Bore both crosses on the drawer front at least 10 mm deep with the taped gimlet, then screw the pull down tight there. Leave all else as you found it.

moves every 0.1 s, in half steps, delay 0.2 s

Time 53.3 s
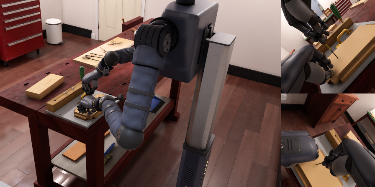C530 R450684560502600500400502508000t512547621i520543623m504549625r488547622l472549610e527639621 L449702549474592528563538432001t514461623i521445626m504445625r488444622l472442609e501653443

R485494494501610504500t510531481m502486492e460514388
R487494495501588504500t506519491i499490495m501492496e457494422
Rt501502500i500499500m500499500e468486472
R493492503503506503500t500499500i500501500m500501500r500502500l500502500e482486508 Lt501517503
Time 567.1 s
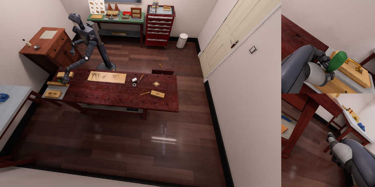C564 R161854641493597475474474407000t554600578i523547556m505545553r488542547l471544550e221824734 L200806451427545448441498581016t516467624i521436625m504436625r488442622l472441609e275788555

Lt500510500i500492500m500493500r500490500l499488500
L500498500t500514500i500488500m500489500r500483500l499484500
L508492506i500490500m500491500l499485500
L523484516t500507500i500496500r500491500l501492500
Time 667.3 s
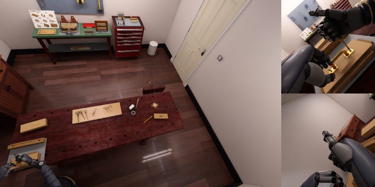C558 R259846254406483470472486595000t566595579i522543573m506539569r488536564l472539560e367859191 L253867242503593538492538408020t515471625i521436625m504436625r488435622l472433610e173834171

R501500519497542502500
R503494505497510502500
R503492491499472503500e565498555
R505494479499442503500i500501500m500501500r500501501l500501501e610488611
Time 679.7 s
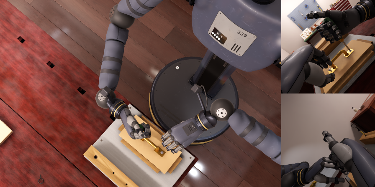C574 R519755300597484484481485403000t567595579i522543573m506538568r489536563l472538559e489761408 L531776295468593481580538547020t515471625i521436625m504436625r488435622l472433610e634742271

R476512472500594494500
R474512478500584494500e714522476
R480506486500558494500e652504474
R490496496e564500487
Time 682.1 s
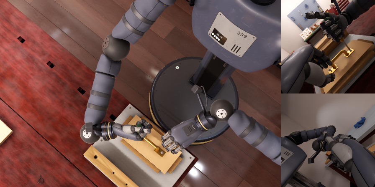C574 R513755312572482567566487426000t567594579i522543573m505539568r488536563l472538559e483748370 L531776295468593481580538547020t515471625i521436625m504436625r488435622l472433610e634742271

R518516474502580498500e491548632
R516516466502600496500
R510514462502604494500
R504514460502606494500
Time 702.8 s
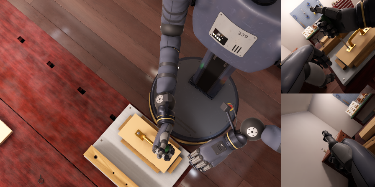C574 R535752273560482422420489441000t567594579i522537570m506533559r488533553l472535551e534773403 L553776280467593481580538547020t515471625i521436625m504436625r488435622l472433610e661723270

R510502532500412500500
R510500534502408500500
R506500534502408502500
R496500534500408502500e437442397
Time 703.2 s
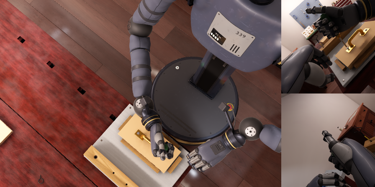C574 R538751280591481463461488409000t567594579i522537570m506533559r488533553l472535551e501767399 L552776281468593481580537547020t515471625i521436625m504436625r488435622l472433610e661723270

R490500536500408500500e461438380
R484498532500408500500
R482498528500410502500
R486498520500434502500
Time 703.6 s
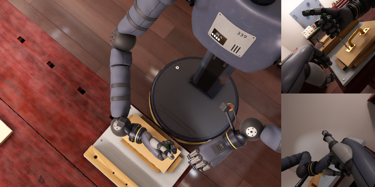C574 R538751290594481528526489404000t567594579i522537570m506533559r488533553l472535551e488755378 L553776280468593481580538547020t515471625i521436625m504436625r488435622l472433610e661723270

R494496510498468502500
R498498506
hold
Ri501502495
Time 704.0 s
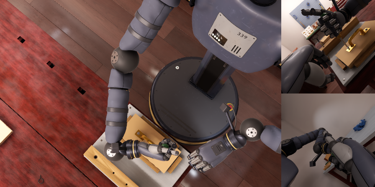C574 R535751295573481566565489425000t567594579i522537570m506533559r488533553l472535551e491745357 L553776280468593481580538547020t515471625i521436625m504436625r488435622l472433610e661723270

R500502500
R500506498
R500508500
R500510500i500501500m500502501r500501502l500501502
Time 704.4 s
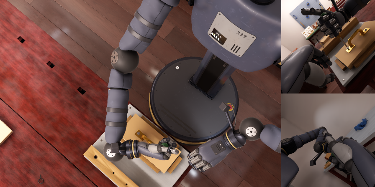C574 R534751296572482567566489426000t567594579i522537570m506533559r488533553l472535551e491745357 L553776280468593481580538547020t515471625i521436625m504436625r488435622l472433610e661723270

R504510494500520500500
R512510482502554500500e473546590
R516510476502576498500i500501499m499502501r500501501l499501501e477562626
R514508472502586496500i500502492m499504494r500502495l499502496e499566632
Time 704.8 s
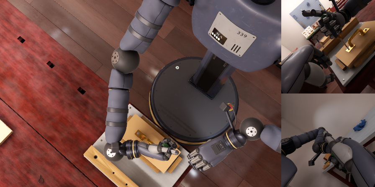C574 R535752295576483563562488422000t567594579i522538572m506533561r488532555l473534554e491746359 L553776281468593481580538547020t515471625i521436625m504436625r488435622l472433610e661723270

R508508466502592496500e525564626
R504508462502592496500e549558615
R496508462500592496500e575556597
R490508464500592496500e605556579
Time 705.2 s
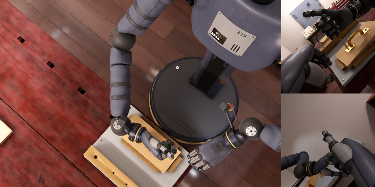C574 R539752287598483510507488401000t567594579i522538570m505534560r488533553l473535552e489758385 L553776281468593481580538547020t515471625i521436625m504436625r488435622l472433610e661723270

R484508466500592496500e645556560
R478506470498590496500e698546536
R478506476500576498500e702526514
R484500488502544498500e624506501
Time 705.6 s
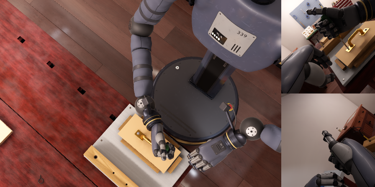C574 R538752277583482447445488418000t567594579i522538570m505533559r488533553l473534552e509769401 L553776281468593481580538547020t515471625i521436625m504436625r488435622l472433610e661723270

R494492500500502498500
R506490514498458498500
R512496524498426498500i500502498m500502499r500502499l500501500
R510502530500414500500i500501499m500502501r500501502l500501501
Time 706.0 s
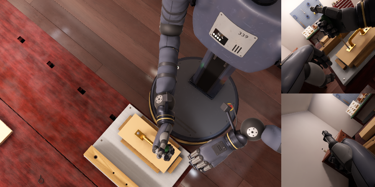C574 R535752274562482424422489439000t567594579i522538570m505533559r488533553l472535551e530773403 L553776280467593481580538547020t515471625i521436625m504436625r488435622l472433610e661723270

R510502532500410500500i500501499
R508502532502408502500i500502493m500504495r500502496l499502497
R502500534502408502500e425442405
R492500536500408502500
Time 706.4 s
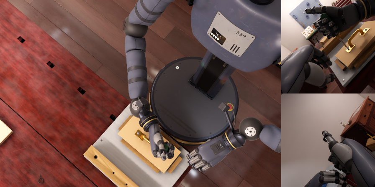C574 R538751281594480471469488406000t567594579i522538572m505533561r488533555l473535553e497765397 L552776281468593481580538547020t515471625i521436625m504436625r488435622l472433610e661723270

R486500534500408500500e491448376
R484498530500410500500
R484498526500418502500
R490496516498450502500
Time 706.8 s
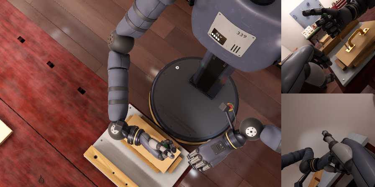C574 R537752291592480535534489406000t567594579i522537570m505533559r488533552l472535551e488753375 L553776281468593481580538547020t515471625i521436625m504436625r488435622l472433610e661723270

hold
Ri501502495
R498500504500498502500r500502498
R500500500
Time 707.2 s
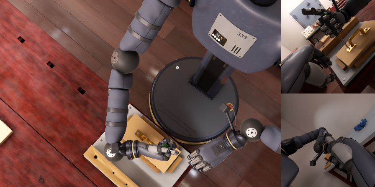C574 R534751296572481566566489425000t567594579i522537570m505533559r488533552l472535551e492745357 L553776280468593481580538547020t515471625i521436625m504436625r488435622l472433610e661723270

hold
hold
hold
R500500502
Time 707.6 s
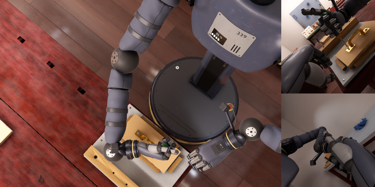C574 R534751296572481567566489426000t567594579i522537570m505533559r488533552l472535551e492745357 L553776280468593481580538547020t515471625i521436625m504436625r488435622l472433610e661723270

R500502500
R500504498
R500506498
R500508500i500501500m500502501r501501502l500501501
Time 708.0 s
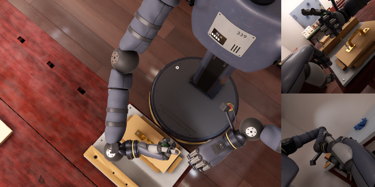C574 R534752296572481567566489426000t567594579i522537570m505533559r488533552l472535551e492745357 L553776280468593481580538547020t515471625i521436625m504436625r488435622l472433610e661723270

R502510498498506500500
R508512490500532500500l500501501
R514510480500562498500i500501499m500502501r500501501l500501501
R514510474500580496500i500502492m500504494r500502495l499502496e487564626
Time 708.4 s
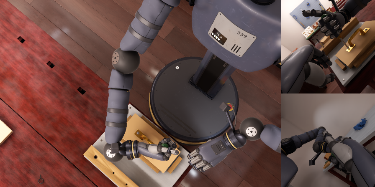C574 R534752296573482566565489425000t567594579i522538572m505533561r488532555l473534553e492745357 L553776281468593481580538547020t515471625i521436625m504436625r488435622l472433610e661723270

R510508470502588496500l499502496
R506508466502590496500
R500508462500592496500
R492508464500592496500
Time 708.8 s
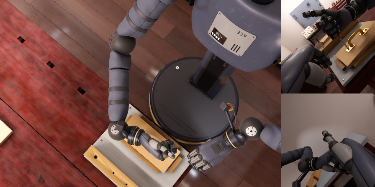C574 R539752289596483520519488402000t567594579i522538570m506534560r489533553l473534552e489757381 L553776281468593481580538547020t515471625i521436625m504436625r488435622l472433610e661723270

R486508466500592496500
R482508466500592496500
R478506470498592496500e710536526
R480504480500568498500
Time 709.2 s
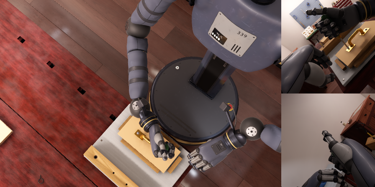C574 R538752279589482457455488412000t567594579i522538570m506533559r489532552l473534551e505768400 L553776281468593481580538547020t515471625i521436625m504436625r488435622l472433610e661723270

R488496492
R500492504500482498500
R510492518498442498500
R510498528500420498500
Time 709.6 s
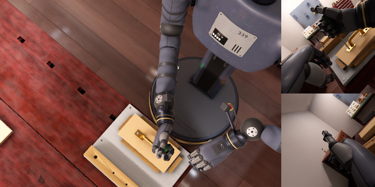C574 R534752273560482422420488441000t567594579i522538570m506533559r488533552l473534551e534773403 L553776280467593481580538547020t515471625i521436625m504436625r488435622l472433610e661723270

R510500532500412500500
R508500532500408502500
R504500534500408502500
R496500534500408502500
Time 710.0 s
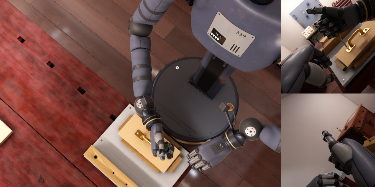C574 R538751280590480462459489409000t567594579i522538570m506533559r488533552l473534551e501767399 L552776281468593481580537547020t515471625i521436625m504436625r488435622l472433610e661723270

R490500534500408502500
R486498532500410502500
R482498528500412502500e507428360
R484496520500430502500
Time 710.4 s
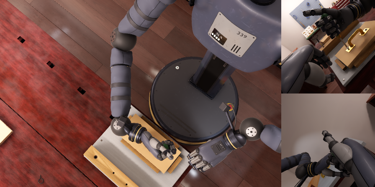C574 R538752290595480526524488404000t567594579i522538570m505533559r488533552l473534551e489756379 L553776280468593481580538547020t515471625i521436625m504436625r488435622l472433610e661723270

R490496512498462502500
hold
hold
R500498502
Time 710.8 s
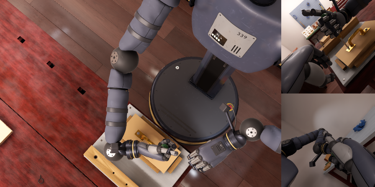C574 R534752295573480566565489425000t567594579i522538570m505533559r488533552l473534551e491745357 L553776280468593481580538547020t515471625i521436625m504436625r488435622l472433610e661723270

R500500500500500502500i500502495
R502502498
R500506498
R500508500
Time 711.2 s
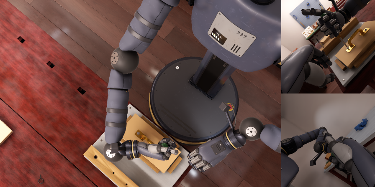C574 R534751296572481567566488426000t567594579i522538570m505533559r488533552l473534551e491744356 L553776280468593481580538547020t515471625i521436625m504436625r488435622l472433610e661723270

R498508500i500501500m500502501r500501502l500501502
R502510496500514502500
R510510486500544500500
R514510478502570498500i500501499m500502501r500501501l499501501
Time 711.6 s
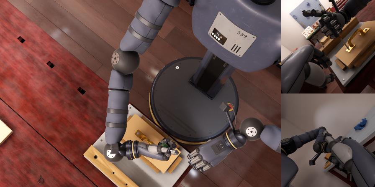C574 R534752296572482567566488426000t567594579i522538571m506533560r488533553l473534552e492744356 L553776281468593481580538547020t515471625i521436625m504436625r488435622l472433610e661723270

R514510474502584498500i500501492m500504494r500502495l499502496e505574634
R510508468502590498500
R504508464502592496500
R496508462500594496500
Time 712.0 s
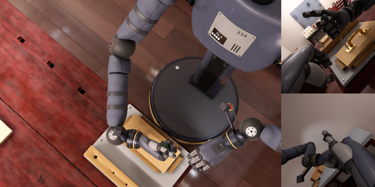C574 R538753290594483530529488405000t567594579i522538572m506534561r488533555l473534554e489755376 L553776281468593481580538547020t515471625i521436625m504436625r488435622l472433610e661723270

R488508464500594496500
R484508466500592496500
R480506468498592498500
R476506474500586498500e702524518
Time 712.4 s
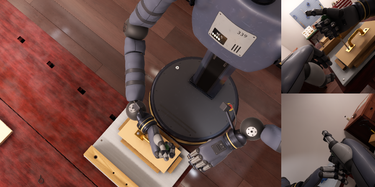C574 R539753280592482466463488408000t567594579i522538570m506533559r488532552l473534551e502767398 L553776281468593481580538547020t515471625i521436625m504436625r488435622l472433610e661723270

R480500486500554498500
R492494496500512498500
R504492510500466498500
R512494522498430500500
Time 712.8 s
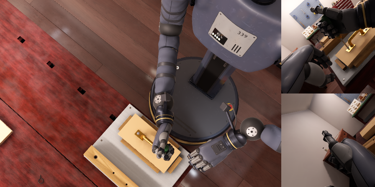C574 R535752274561482423421488440000t567594579i522537570m506533559r488532552l473534551e535772403 L553776280467593481580538547020t515471625i521436625m504436625r488435622l472433610e661723270

R510500530500414500500
R508500532500410502500
R506498532500408502500
R502500532500408504500
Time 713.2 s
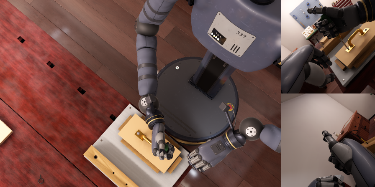C574 R538752279586480453451489414000t567594579i522537570m506533559r488532552l472534551e506768401 L552776281468593481580538547020t515471625i521436625m504436625r488435622l472433610e661723270

R494500534500408502500
R488500534500408502500
R484498530498410502500
R482498524498416502500
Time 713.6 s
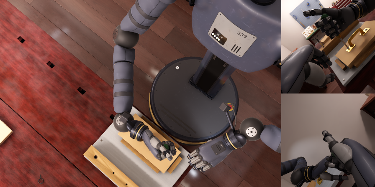C574 R539752288597481516514489402000t567594579i522537570m506533559r488532552l473534551e490758383 L553776280468593481580538547020t515471625i521436625m504436625r488435622l472433610e661723270

R486496516500442502500
hold
hold
hold
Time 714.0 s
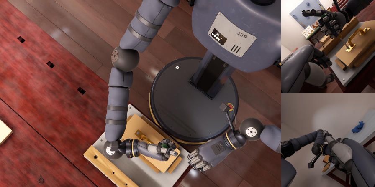C574 R534752295574480564564490424000t567594579i522537570m506533559r488532552l472534551e492746358 L553776280468593481580538547020t515471625i521436625m504436625r488435622l472433610e661723270

hold
hold
R502504500
R500508500i500502495
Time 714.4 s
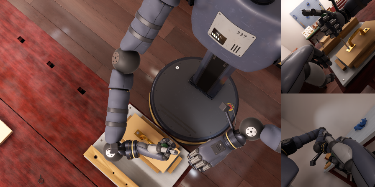C574 R534752296572481566566489425000t567594579i522537570m506533559r488532552l472534551e492745357 L553776281468593481580538547020t515471625i521436625m504436625r488435622l472433610e661723270

R498510502
R500510498498504500500i500501500m500502501r500501502l500501502e496500502
R508512488498532500500e479526550
R514510480500562500500i500501499e473554604
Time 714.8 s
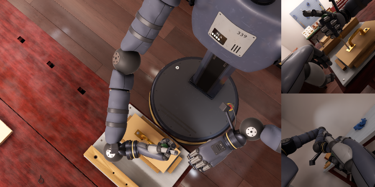C574 R534752296572481567566489426000t568594579i522537570m506533559r488532552l473534551e493745356 L553776281468593481580538547020t515471625i521436625m504436625r488435622l472433610e661723270

R514510476502580498500i500501499m499502501r500501501l499501501e487566630
R510508470500586496500i500501492m499504494r500502495l499502496e509564630
R508508466500590496500e533562620
R502508464500592496500e557558611
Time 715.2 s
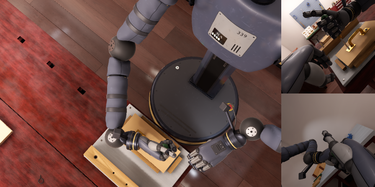C574 R537753291592483536534489407000t567594579i522538573m506533562r488532555l473534554e488753374 L553776281468593481580538547020t515471625i521436625m504436625r488435622l472433610e661723270

R492508464500594496500
R486508464500592496500
R482508466498592498500
R478506470498592498500
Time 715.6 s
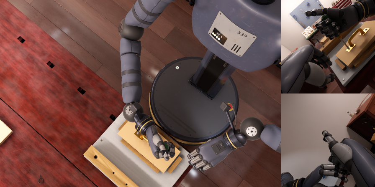C574 R539753281594482472470488405000t567594579i522538570m505533559r488532552l473534551e498765397 L553776281468593481580538547020t515471625i521436625m504436625r488435622l472433610e661723270

R478504480500568498500e678518508
R486496492e576502501
R500492504498482498500e442498501
R510492518498442498500i500502498m500502499r500502500l500501500e340484496
